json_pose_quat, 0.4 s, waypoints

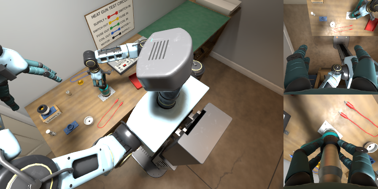R 519 48 156, 0 1 -100, -66 75 0, 30, tips 20 -24 130, 19 23 130, -19 22 130, -19 -24 131. L 342 291 558, 0 0 -100, 0 -100 0, 112, tips 19 66 131, 19 -66 131, -19 -66 131, -19 66 131. Base. Camera -34 214 887, 35 -35 -87, -72 -70 -1
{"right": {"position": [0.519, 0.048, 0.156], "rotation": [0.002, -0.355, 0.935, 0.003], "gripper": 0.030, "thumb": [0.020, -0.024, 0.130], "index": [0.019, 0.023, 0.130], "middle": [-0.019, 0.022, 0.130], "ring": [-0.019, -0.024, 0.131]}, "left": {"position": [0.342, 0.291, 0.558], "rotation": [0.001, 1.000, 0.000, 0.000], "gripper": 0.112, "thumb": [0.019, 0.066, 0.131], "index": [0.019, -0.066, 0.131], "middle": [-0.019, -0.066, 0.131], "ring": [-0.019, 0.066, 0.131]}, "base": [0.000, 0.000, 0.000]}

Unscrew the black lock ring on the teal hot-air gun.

{"right": {"position": [0.519, 0.046, 0.156], "rotation": [-0.001, -0.776, 0.631, -0.002], "gripper": 0.016, "thumb": [0.018, 0.003, 0.118], "index": [0.020, -0.018, 0.107], "middle": [-0.018, -0.018, 0.107], "ring": [-0.018, 0.018, 0.107]}}
